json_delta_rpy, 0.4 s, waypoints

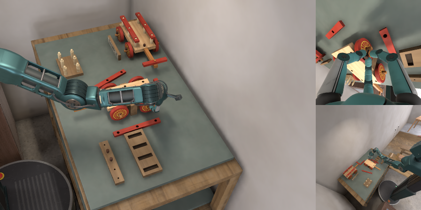R 650 -92 901, 0 35 -94, -86 -48 -18, 11, tips 0 -15 153, 11 7 152, -12 7 153. Base. Camera 235 -985 2040, 29 58 -76, 92 -37 7

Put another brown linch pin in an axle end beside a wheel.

{"arm": {"position": {"x": 0.4, "y": 1.1, "z": -6.4}, "grip": 0.05, "thumb": {"thumb_x": 0.0, "thumb_y": 2.5, "thumb_z": -1.0}, "index": {"index_x": 0.4, "index_y": -0.4, "index_z": 0.0}, "middle": {"middle_x": 2.3, "middle_y": -2.2, "middle_z": -1.3}}}
